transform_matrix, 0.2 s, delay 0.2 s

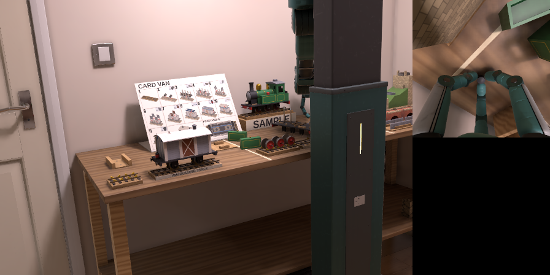R 497 -360 16, 0 0 -100, -25 97 0, 17, tips 0 -17 152, 15 9 152, -14 8 153. Base. Camera -1137 989 436, 88 -41 -24, -43 -90 -7
matrix: -0.968 -0.249 0.002 0.497 -0.249 0.968 0.002 -0.360 -0.003 0.002 -1.000 0.016; gripper: 0.017; thumb: 0.000 -0.017 0.152; index: 0.015 0.009 0.152; middle: -0.014 0.008 0.153
base: 0.000 0.000 0.000

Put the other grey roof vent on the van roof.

matrix: -0.968 -0.250 0.002 0.497 -0.250 0.968 0.002 -0.360 -0.003 0.002 -1.000 0.015; gripper: 0.000; thumb: 0.000 -0.014 0.152; index: 0.009 0.006 0.151; middle: -0.008 0.005 0.151
base: 0.000 0.000 -0.001
